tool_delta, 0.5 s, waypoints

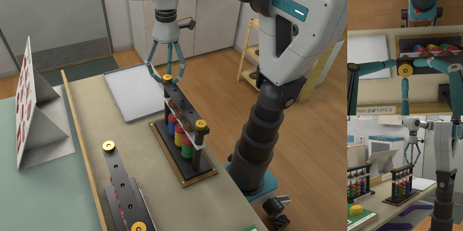R -20 524 693, 1 100 -1, -14 0 -99, 41, tips 0 -27 199, 23 13 199, -24 14 199. Base. Camera 765, 0 71 70, 100 0 0

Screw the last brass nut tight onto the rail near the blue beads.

R500501500500500501485t500507500i494496501m507496500 B500499500
